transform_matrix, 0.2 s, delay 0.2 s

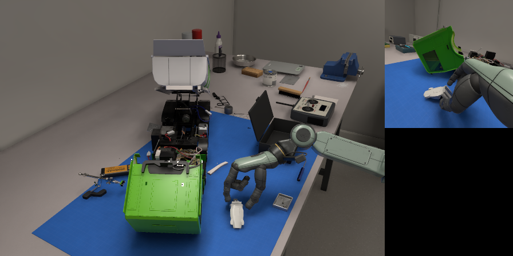R 633 -246 44, 42 33 -85, 87 -43 26, 27, tips 20 23 149, 20 86 150, 8 53 89, -13 48 79. Camera 939 462 720, -21 -84 -49, -97 25 -2
matrix: 0.279 0.866 0.415 0.633 0.840 -0.429 0.332 -0.246 0.466 0.256 -0.847 0.044; gripper: 0.027; thumb: 0.020 0.023 0.149; index: 0.020 0.086 0.150; middle: 0.008 0.053 0.089; ring: -0.013 0.048 0.079

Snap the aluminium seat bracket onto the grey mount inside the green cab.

matrix: 0.279 0.865 0.416 0.637 0.840 -0.430 0.331 -0.242 0.465 0.257 -0.847 0.035; gripper: 0.031; thumb: 0.020 0.022 0.149; index: 0.019 0.091 0.150; middle: 0.008 0.053 0.090; ring: -0.013 0.048 0.080
